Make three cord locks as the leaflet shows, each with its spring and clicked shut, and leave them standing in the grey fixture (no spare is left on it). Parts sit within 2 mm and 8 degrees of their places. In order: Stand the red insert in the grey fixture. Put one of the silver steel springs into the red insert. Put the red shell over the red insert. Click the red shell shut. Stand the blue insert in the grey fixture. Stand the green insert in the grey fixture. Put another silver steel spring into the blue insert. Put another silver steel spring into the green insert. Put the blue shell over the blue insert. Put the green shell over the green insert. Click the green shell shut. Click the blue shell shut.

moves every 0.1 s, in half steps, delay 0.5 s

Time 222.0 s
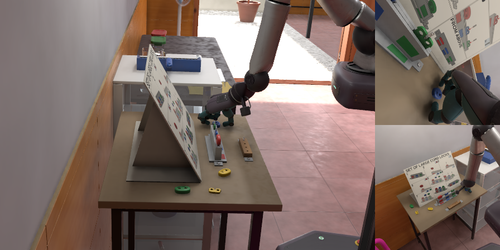C522 R533650625502589545400499508030t516517607i516579608m506544574r490540566l478539559e575516605

R513492496490450513500e504506581
R513490496490450510500e509504582
R511492497489450506500
R508490497487450501500
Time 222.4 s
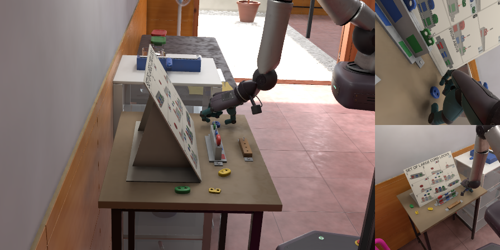C522 R533648625486589544401491487031t516516607i516579608m506544574r490540566l478539559e575515614

R507492499486450497500
R506490500486452494500
R504492501486452489500
R503492503487454484500
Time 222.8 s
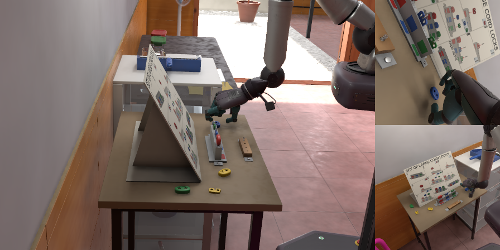C522 R534646623470589533409484461030t516516607i516578608m506544574r490540566l478539559e576516627

R500492503489454480500
R499492504491456477500
R496492507493456476500e516498524
R494494508493458473500
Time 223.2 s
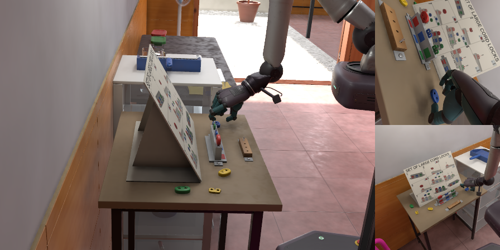C522 R535645622464592517423481439030t516516607i516578608m506544574r490540566l478539559e580514639

R493496507494458472500
R496496504496458470500
R496496504497458469500
R497496503499460467500
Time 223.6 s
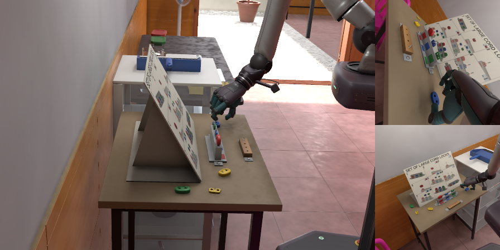C522 R535644621470595504437483424030t516516607i516578608m506544574r490540566l478539559e585513646

R496498504499460467500
R496498504500460466500
R493498504501460467500
R494500503501460467500
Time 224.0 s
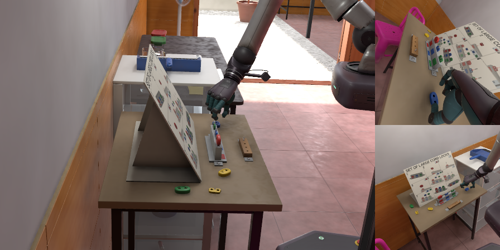C522 R534644622486599494457489411030t516516607i516578608m506544574r490540566l478539559e582514643

R493502501503460469500
R493502504504460470500
R493504504506462472500
R494506503506464475500
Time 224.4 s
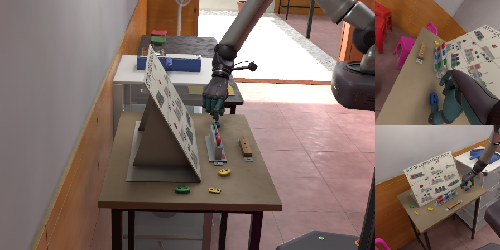C522 R534643622503600492474493404030t516516607i516578608m506544574r490540566l478539559e577518637

R494508503506470477500
R496508501504478484500
R497508500503486489500e483536480
R500508500501492493500e486528480
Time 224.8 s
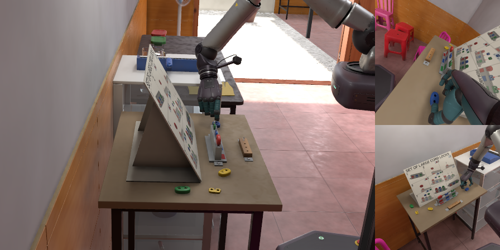C522 R533644623524597498498498400030t516516607i516578608m506544574r490540566l478539559e569528630

Re490520482
R501504501
hold
hold
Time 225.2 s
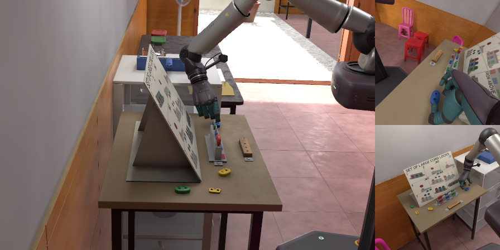C522 R532645624534594505513500401030t516516607i516578608m506544574r490540566l478539559e565535626

hold
R503510500500502500500
R503520500499504501500
R503526500
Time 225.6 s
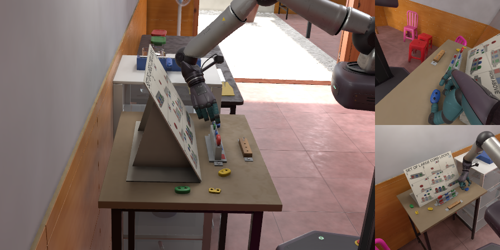C522 R532646624537593506517500401030t516516607i516578608m506544574r490540566l478539559e563538624

R501526501499504501500
R501520501
R501514501
hold
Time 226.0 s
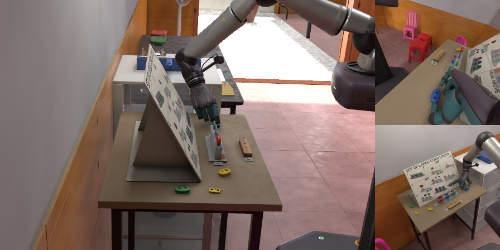C522 R532647624537593506516500401030t516516607i516578608m506544574r490540566l478539559e563539624

hold
R503504500t500505500i500495500
R503504500500500500500
Ri501495500
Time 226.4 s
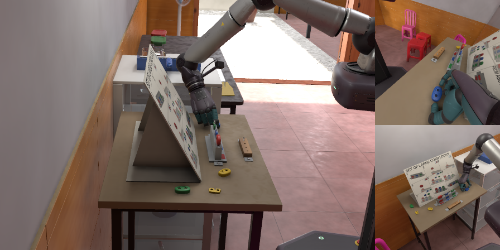C522 R532651624537593505514500401030t516516607i516578608m506544574r490540566l478539559e562541625

Rt500504500i501495500
Ri501495500
Ri500495500
Rt499500500i500499500
Rt499502499i500497499m500500498r500500498l501500498
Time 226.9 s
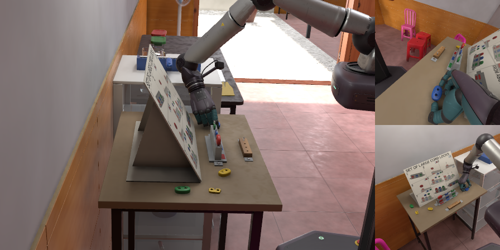C522 R532651624537593505514500401025t517519607i516574608m506544574r490540566l478539559e562542624

Rt500505499i501495498m500500497r500500497
Rm500500497r500500497l501500497
Rt500506499i501493498m500500497r500500497
Rm500500497r500500497l501500498
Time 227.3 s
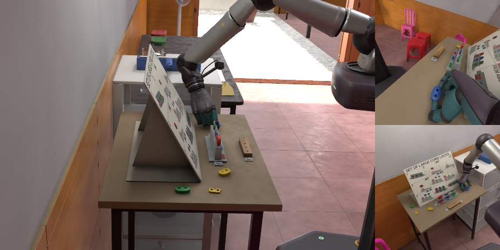C522 R532651624537593505514500401022t517520606i517570608m506544574r490540566l478539559e562542624

Rm500500497r500500497l500500498
hold
Rt499506498m500500497r500500497l500500498
hold
Rm500500497r500501497l500501498
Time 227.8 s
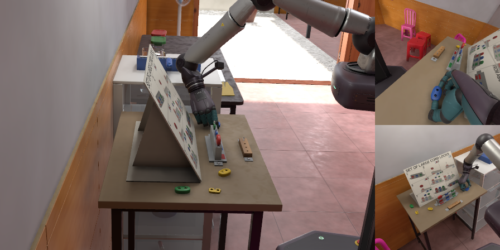C522 R532651624537593505514500401021t518521607i517570607m506544570r490540562l479539556e562542624

R504500499
R504496499m500500497l500501499
R504490499m500501498r499501499l500501499
R503484500
R501478501t500504498i501495498r500502499l500501499
R501476501t500502499i501496499m500500501r500501500l501500500
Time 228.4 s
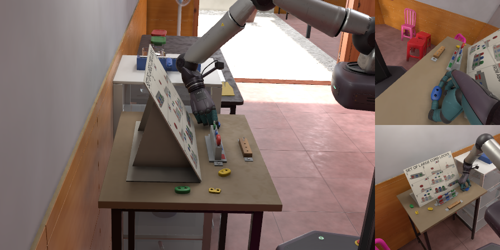C522 R532651624537593505514500401021t518522607i517570608m506544565r490541557l479540552e562542624

R501478501m500499502r500500502l501500501
R503482500m500499503l501499502
R501488501r500500502
R501492501
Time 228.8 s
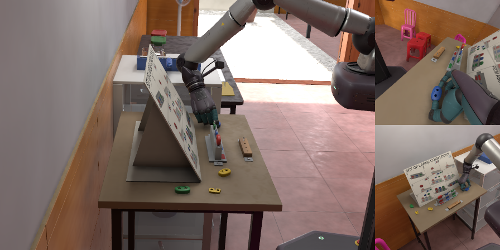C522 R532650624537593505514500401021t517522607i517570608m506545563r490542556l478541551e563540624

hold
hold
hold
R504488493499502507500
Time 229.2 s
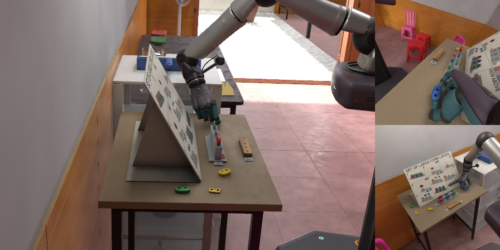C522 R532647624537593505514500401020t517522607i517570608m506544565r490542558l479541553e563538624

R506478486499504516500
R510470473497506525500
R513468465496508535500
R514468455496510541500
R514468449496512547500e555408504
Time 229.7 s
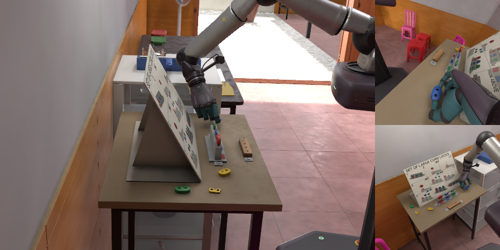C522 R532646624537593505514500401020t517522607i517570608m506544566r490542559l479541553e564537624

R514468443496512547500
R514468438497512548500
R514468429497512548500
R514466421497512548500
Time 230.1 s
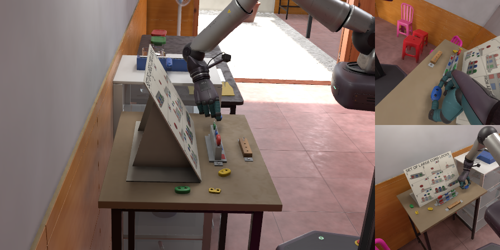C522 R533642619523597502511500401020t517522607i517570608m506544566r490542559l479541553e569525622

R513464408497512548500
R508462398497510548500m500500501l500500501
R504464400497506548500
R501470408497502548500i500495498
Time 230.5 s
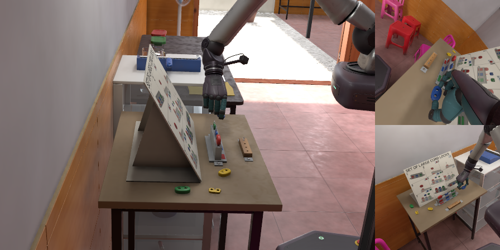C522 R534637610497600500504500400020t517522607i517570608m506544566r490542559l479541553e579511623

R498478428499498547500t500503499m500500499l500500499
R496484445500496545500t500504499i501494498m500500498r500500498
R493488459502496547500i501493498m500500497r500501498l500501498
R491492466502496549500t500503499i501495499m500501498
